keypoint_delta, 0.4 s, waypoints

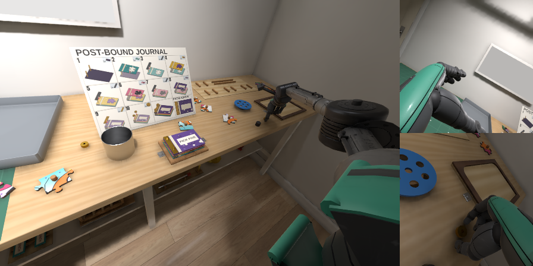R 421 419 684, 1 100 -1, 47 1 88, 20, tips 15 22 124, 15 71 125, 7 43 75, -10 40 66, -22 39 60. L -469 153 -114, 17 14 98, 89 41 -21, 96, tips 15 12 123, 21 -106 124, 4 -106 125, -13 -107 122, -28 -104 102. Base. Head -37 29. Camera 439, 10 64 76, 99 -15 0

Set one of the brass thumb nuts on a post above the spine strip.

R500505500502501504498501496t500501500i500499500m500500500r500500501l500500499 L500500500 B500500500
